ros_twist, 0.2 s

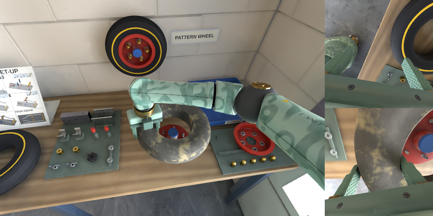R 460 -3 169, 0 3 -100, 17 -99 -3, 73. L 318 553 201, -1 0 -100, 98 18 -1, 96. Base. Head -9 47. Camera 111 -12 676, 67 -10 -73, -15 -99 0

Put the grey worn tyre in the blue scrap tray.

right_twist: {linear: {x: 0.003, y: 0.001, z: 0.073}, angular: {x: 0.00, y: 0.00, z: 0.00}}
right_gripper: {position: 0.063}
left_twist: {linear: {x: 0.000, y: 0.000, z: 0.000}, angular: {x: 0.00, y: 0.00, z: 0.00}}
left_gripper: {position: 0.096}
cmd_vel: {linear: {x: 0.000, y: 0.000}, angular: {z: 0.00}}
head: {pan: 0.00, tilt: 0.00}
